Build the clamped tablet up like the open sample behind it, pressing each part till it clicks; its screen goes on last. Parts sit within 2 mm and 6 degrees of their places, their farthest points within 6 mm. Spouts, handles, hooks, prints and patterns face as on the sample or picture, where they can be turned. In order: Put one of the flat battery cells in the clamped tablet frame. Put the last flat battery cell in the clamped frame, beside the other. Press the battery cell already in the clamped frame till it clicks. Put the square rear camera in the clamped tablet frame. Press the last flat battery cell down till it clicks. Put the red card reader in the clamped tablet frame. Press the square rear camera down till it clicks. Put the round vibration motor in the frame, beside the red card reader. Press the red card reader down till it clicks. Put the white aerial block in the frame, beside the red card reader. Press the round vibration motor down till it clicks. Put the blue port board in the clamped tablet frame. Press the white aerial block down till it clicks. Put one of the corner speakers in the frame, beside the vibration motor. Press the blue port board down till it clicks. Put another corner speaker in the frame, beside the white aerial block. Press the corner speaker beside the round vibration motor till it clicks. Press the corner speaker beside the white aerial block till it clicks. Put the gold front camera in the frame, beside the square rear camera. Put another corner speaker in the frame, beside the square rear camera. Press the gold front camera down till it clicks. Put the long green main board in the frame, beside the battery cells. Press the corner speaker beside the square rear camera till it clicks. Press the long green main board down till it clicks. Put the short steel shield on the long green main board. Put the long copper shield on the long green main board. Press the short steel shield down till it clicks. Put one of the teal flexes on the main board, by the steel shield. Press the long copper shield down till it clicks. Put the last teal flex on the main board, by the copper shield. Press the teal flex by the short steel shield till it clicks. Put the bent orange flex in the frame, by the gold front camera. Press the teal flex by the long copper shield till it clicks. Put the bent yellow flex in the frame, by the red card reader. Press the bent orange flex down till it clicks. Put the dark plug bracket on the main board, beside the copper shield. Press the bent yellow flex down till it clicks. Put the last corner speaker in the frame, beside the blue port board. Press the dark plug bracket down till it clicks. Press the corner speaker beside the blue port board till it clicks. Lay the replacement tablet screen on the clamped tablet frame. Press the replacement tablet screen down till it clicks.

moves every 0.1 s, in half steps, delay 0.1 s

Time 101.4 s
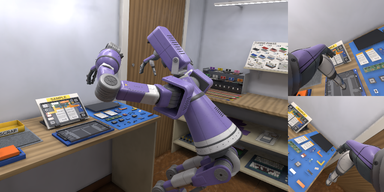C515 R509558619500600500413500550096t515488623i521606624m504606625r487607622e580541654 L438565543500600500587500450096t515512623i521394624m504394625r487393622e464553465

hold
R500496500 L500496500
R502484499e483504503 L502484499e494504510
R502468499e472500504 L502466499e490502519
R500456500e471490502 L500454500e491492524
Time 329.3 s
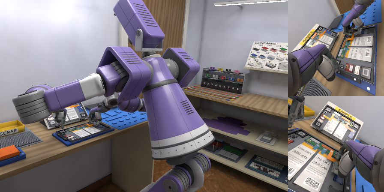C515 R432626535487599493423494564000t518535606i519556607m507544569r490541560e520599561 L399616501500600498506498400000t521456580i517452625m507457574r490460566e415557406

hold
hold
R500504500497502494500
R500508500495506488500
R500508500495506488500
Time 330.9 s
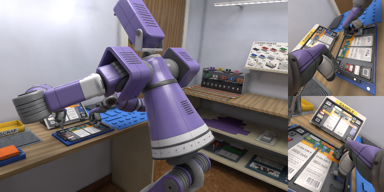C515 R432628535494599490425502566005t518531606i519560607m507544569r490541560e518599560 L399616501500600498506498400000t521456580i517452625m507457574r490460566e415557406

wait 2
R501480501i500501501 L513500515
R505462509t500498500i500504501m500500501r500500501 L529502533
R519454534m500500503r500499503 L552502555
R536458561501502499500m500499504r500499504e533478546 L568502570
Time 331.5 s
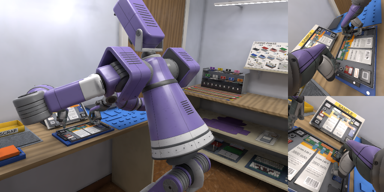C515 R433624535494599490425502566007t518531606i518562608m507544569r490541560e518598560 L402616503501600498506498400000t521456580i517452625m507457574r490460566e414559408

R552474582i499500500m500500504r500499504e558476556 L578502581503500500500
R557494591501500499500e578478554 L576504582
R560504597501500499500e589476549 L578504581
R558504595r500500501e590470543 L571502576
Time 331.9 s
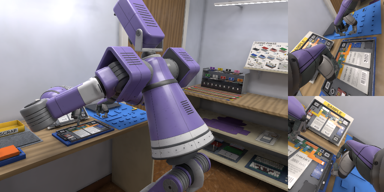C515 R442619551494599491426501567009t518530606i518564608m507544573r490540565e529594570 L417617519501600499506499400000t521456580i517452625m507457574r490460566e413571421

R560502597503500500500e590464540 L558502561
R560504597 L539502540
R558502595501500499500 L520500520
R560502597
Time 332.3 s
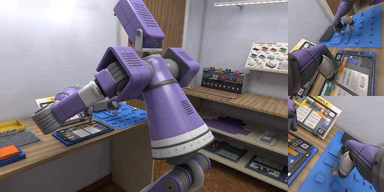C515 R454620570494600493425501567009t518530606i518564608m507544574r490540566e547587579 L428617532500600499506499400000t521456580i517452625m507457574r490460566e414579435

R560504597501502499500
R560504594
R561504595503500500500e566442514
R560504597503500500500e559440512
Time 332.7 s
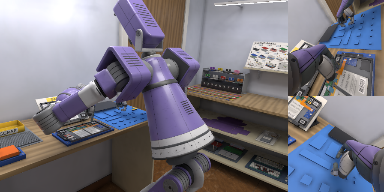C515 R467620590495600493426501567009t518530606i518564608m507544574r490540566e563577583 L429617533500600499506499400000t521456580i517452625m507457574r490460566e414580436

R558504595
R558502595501500499500
R557502591
R553504586501502499500
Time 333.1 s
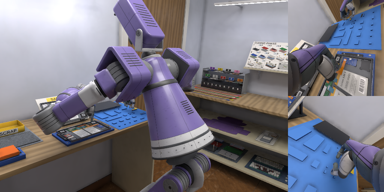C515 R479621610495600495426500567009t518530606i518564608m507544574r490540566e574566584 L429617533500600499506499400000t521456580i517452625m507457574r490460566e414580436

R543504569503502500500
R530502546
R516500524
R505500509
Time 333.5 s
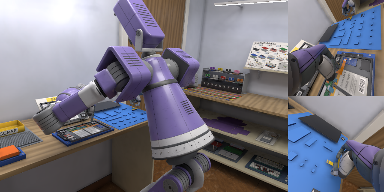C515 R488621624495600496426499567009t518530606i518564608m507544574r490540566e578561584 L429617533500600499506499400000t521456580i517452625m507457574r490460566e414580436

hold
hold
hold
R499510499 L500506500
R499520499 L500514500503500500500
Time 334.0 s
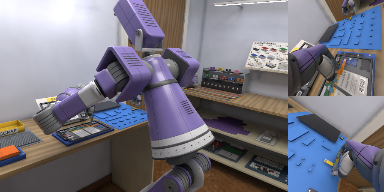C515 R489622625496600496426499567009t518530606i518564608m507544574r490540566e578561584 L429617532500600499506499400000t521456580i517452625m507457574r490460566e414580436

R500530497500500497500 L501520499
R500532497 L501522499
R497528497 L500518500
R499522499 L500514500
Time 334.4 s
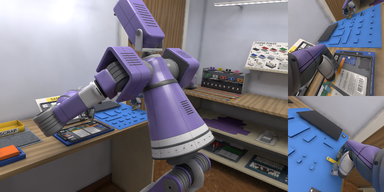C515 R489627625497600496426500567009t518530606i518564608m507544574r490540566e577563584 L430621532500600500505500400000t521456580i517452625m507457574r490460566e415581435

hold
R500504500 L500502500
hold
Rt500505500i501495500
L500500500500502500500
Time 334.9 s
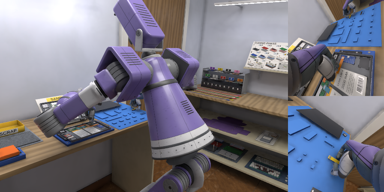C515 R488630625497600496426500567009t518530606i518564608m507544574r490540566e576565584 L430623532500600500506500400000t521456580i517452625m507457574r490460566e415582435

Ri501495500
Ri500495500
Ri500495500
Rt500502500i501495500
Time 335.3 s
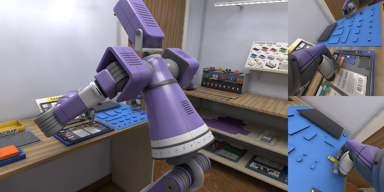C515 R488629625497600496426500567001t518534606i518557608m507544574r490540566e576565584 L430623532500600500505500400000t521456580i517452625m507457574r490460566e415582435

Rt500500499i500499499
Rt500501499m500500498r500501498
R500500500t500503498i500497498m500500497r500500497 L500502500
R500494500t500503499 L500506500
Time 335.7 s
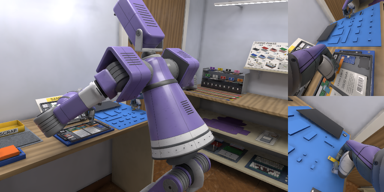C515 R488629625497600496426500567001t518534606i519556608m507544573r490541565e576565584 L430623532500600500505500400000t521456580i517452625m507457574r490460566e415582435

R500488500m500500497r500500497 L500512500
R500484500 L500516500i500501500
R500484500 L501522499
R500482500r500501499 L500526497i500498501
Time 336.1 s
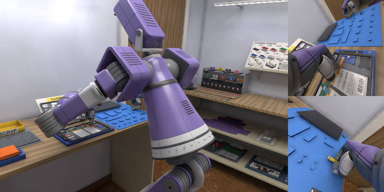C515 R488627625497600496426500567001t518534606i519556608m507544569r490541561e577564584 L429623533500600502505502400000t521456580i518455624m507457574r490460566e416582435

R500482500 L500528494
R499484501 L502530493
R499492501 L502532493i499495502
Li499493502
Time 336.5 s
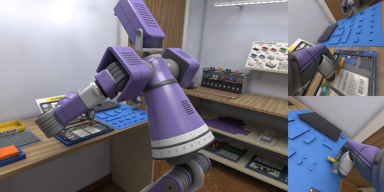C515 R489624625497600496426500567001t518534606i519556608m507544569r490541561e577562584 L429623534500600503505503400000t521456580i518457623m507457574r490460566e416582435

hold
L502530490i498490503
Li498489504
Li498488504
Li498489503
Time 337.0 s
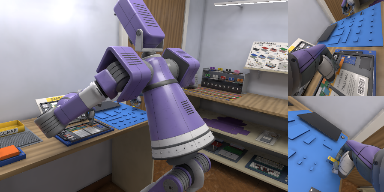C515 R489623625497600496426500567001t518534606i519556608m507544569r490542561e577562584 L429624533500600503505503400000t521457581i518457623m507457574r490460566e416582435

R497500503
Li498491503
Li498489504
hold
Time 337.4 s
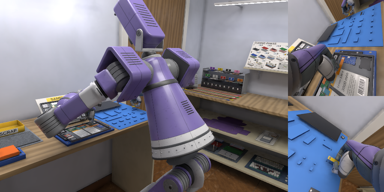C515 R489623625497600496426500567001t518534606i519556608m507544569r490542561e577562584 L429623534500600503505503400000t521456580i518456623m507457574r490460566e416582435

Li498489504
R496500498 L500530492
R488500487 L502518487492498500500i498488504
R476500470 L497506479e493488493
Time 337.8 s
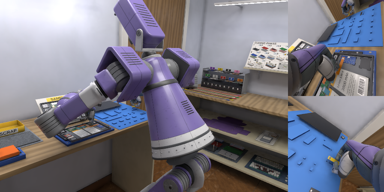C515 R488623624497600496426500567001t518534606i519556608m507544569r490542561e577562584 L429623533500600502505502400000t521456580i518456623m507457574r490460566e416582435

R462500446 L477490459492498500500i498489503
R452498428 L449478441i498491502
R444496413e467532500 L434476430i500499500
R439496407 L428486422i501505499
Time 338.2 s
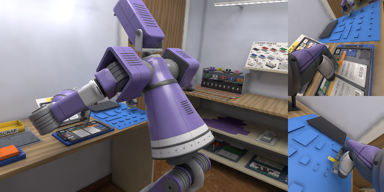C515 R480623613497600496426500567001t518534606i519555608m507544569r490542561e575566584 L423620524500600498506498400000t521456580i516445627m507457574r490460566e414577429

R437498406 L425494419i501506498
R437500403499498499500 L424496418i501504499
R439498405 L425494419
R437498406 L425494419i500501500
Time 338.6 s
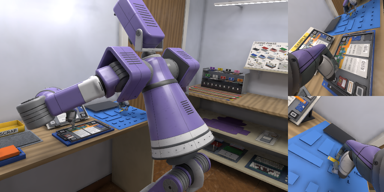C515 R467622593497600496426501567001t518534606i519555608m507544569r490542561e564576583 L408619508501600498506498400000t521456580i517451625m507457574r490460566e414564413

R436500404e420548483 L424494418
R437498406 L424496418
R439498405 L425494419
R439498405 L426496421
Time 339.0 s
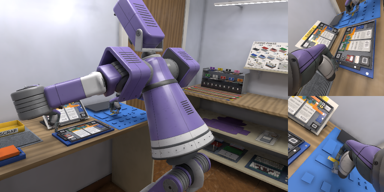C515 R454622574497600496426501567001t518534606i519555608m507544569r490542561e549586579 L392617491501600498506498400000t521456580i517452625m507457574r490460566e417553401

R436500404 L428494422
R437498406e406526458 L433496428
R440498406e409518455 L451496445500502500500
R440498406e409514450 L465498461
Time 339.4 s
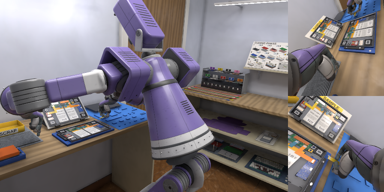C515 R442622554497600496426501567001t518534606i519555608m507544569r490542561e530594571 L378616475501600498506498400000t521456580i517452625m507457574r490460566e419546397

R437498406i500498500m500500499e413510441 L483500481
R437498406499500499500e416504439
R439498407 L500500500
R439498405
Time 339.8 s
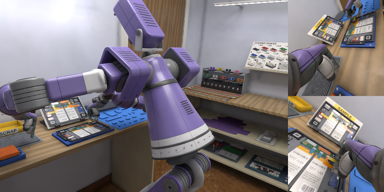C515 R429621534498600495426502567000t518534606i518556609m507544568r490542561e512596560 L375616472500600498505498400000t521456580i517452625m507457574r490460566e419545396

R439498405e424488431
R439500405500498500500e422468446
R443506412e424452463
R449514422e432448472
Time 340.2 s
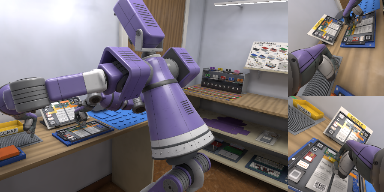C515 R418621517499600496426502567000t518535606i518556609m507544568r490542561e496593546 L375616472500600498505498400000t521456580i517452625m507457574r490460566e419545396

R465524448e454460482
R480526472e474474491
R492518488e487484501
R499508496e493488507
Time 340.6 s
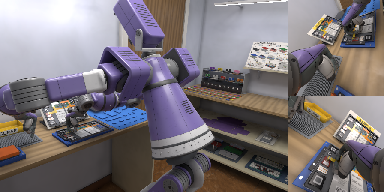C515 R410625505499600496425502567000t518535606i518556609m507544568r490542561e485584542 L375616472500600498505498400000t521456580i517452625m507457574r490460566e419545396

Re494490508
R500502500
Re497494505
R500500500
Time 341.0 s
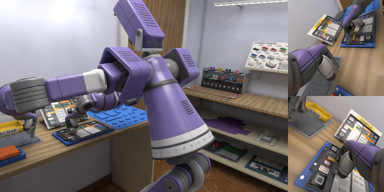C515 R409626505499600496425502566000t518535606i518556609m507544568r490542561e484582543 L375616472500600498505498400000t521456580i517452625m507457574r490460566e419545396

hold
hold
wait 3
R501500499t501502499i501497498
hold
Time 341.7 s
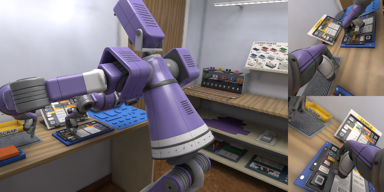C515 R409626505499600495425502566000t518535606i518556609m507544568r490542561e484582543 L375616472500600498505498400000t521456580i517452625m507457574r490460566e419545396

hold
hold
R501504501504496513500
R503506503507494526500
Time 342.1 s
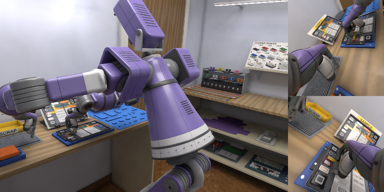C515 R410626505498600496425501566000t518534606i519555609m507544568r490542561e484582543 L375616472500600498505498400000t521456580i517452625m507457574r490460566e419545396

R504508502507494526500
R503506500503494519500
R501506499
R500506500i500498499
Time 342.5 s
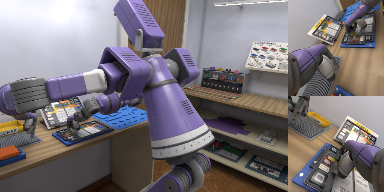C515 R410627505482598499423487563000t518534606i519555609m507544568r490542561e488585547 L375616472500600498505498400000t521456580i517452625m507457574r490460566e419545396

Rt500501500i500499500
Rt500499500i500501500
Rt500498500
Rt500497500i500503500
